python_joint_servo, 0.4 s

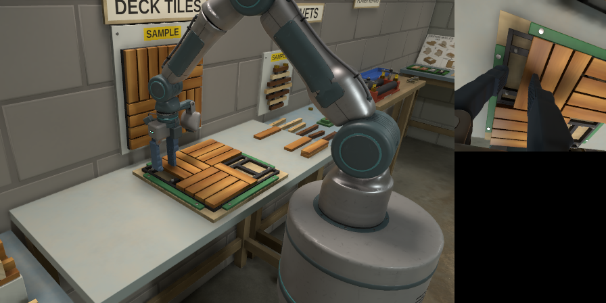R joints -10 40 101 -5 40 -165, 584 87 55, 1 -6 -100, 0 -100 6, 40. Torso joints 196. Base. Camera -194 740 582, 58 -69 -43, -75 -66 5
arm.servo_j([-0.181, 0.690, 1.763, -0.093, 0.691, -2.885])
arm.gripper.move(0.040)
torso.move(0.196)
base.move(0.000, 0.000, 0.000)

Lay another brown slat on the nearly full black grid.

arm.servo_j([-0.058, 0.636, 1.770, -0.121, 0.760, -2.774])
